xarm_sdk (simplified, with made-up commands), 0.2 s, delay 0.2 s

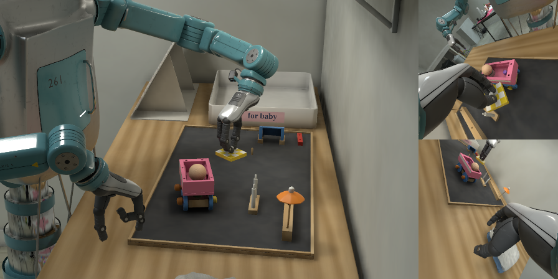R 434 -279 132, 0 0 -100, 57 82 0, 39, tips 15 9 124, 15 84 126, 6 44 74. L 477 192 138, 1 0 -100, 24 97 0, 5, tips 15 -35 124, 24 -54 125, 6 -56 125. Base. Camera 1045 -1313 791, -36 86 -37, 92 39 1
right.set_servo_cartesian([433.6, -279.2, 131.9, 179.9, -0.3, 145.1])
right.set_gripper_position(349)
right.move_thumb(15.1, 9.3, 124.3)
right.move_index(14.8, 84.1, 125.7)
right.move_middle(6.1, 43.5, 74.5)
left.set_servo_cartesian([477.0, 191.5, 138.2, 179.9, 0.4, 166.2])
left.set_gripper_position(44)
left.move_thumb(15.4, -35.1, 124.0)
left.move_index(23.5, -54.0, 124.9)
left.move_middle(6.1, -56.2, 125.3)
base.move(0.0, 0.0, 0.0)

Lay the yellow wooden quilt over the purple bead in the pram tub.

right.set_servo_cartesian([433.4, -279.2, 131.5, 179.9, -0.4, 145.1])
right.set_gripper_position(350)
right.move_thumb(14.7, 9.3, 124.6)
right.move_index(14.9, 84.3, 125.7)
right.move_middle(6.2, 43.6, 74.6)
left.set_servo_cartesian([439.7, 156.0, 147.4, 179.6, 0.2, 148.4])
left.set_gripper_position(0)
left.move_thumb(15.4, -42.1, 122.0)
left.move_index(23.4, -51.1, 124.0)
left.move_middle(5.9, -51.2, 123.2)
base.move(0.0, -0.2, 0.0)
